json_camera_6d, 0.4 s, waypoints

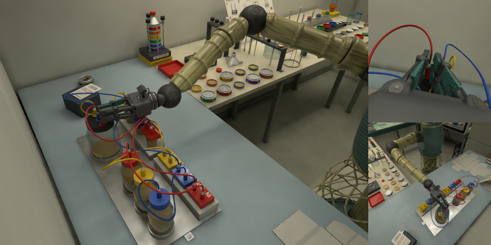R -256 -29 888, -88 28 -39, -48 -56 68, 11. Camera 737, 1 -78 -63
{"arm": {"position": [-0.256, -0.029, 0.888], "rotation": [0.028, -0.781, -0.624, -0.476, -0.559, 0.679], "gripper": 0.011}}

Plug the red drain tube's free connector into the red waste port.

{"arm": {"position": [-0.257, -0.010, 0.904], "rotation": [0.009, -0.777, -0.629, -0.479, -0.555, 0.680], "gripper": 0.000}}
